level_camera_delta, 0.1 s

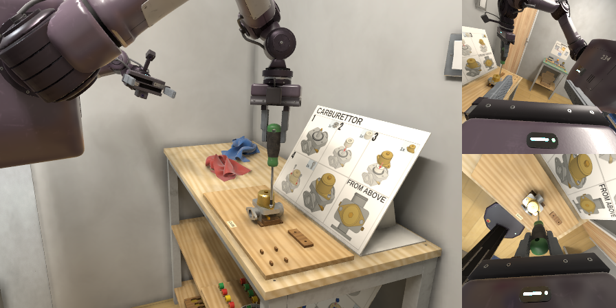R 102 192 807, -3 99 -12, 96 -1 -28, 32. L -219 101 1010, 46 7 -89, -83 -33 -45, 110. Base. Camera 427, 0 28 96, 100 -1 0

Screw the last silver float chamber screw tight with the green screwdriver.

R502502498500554500468 L500500499500500500500 B500500500
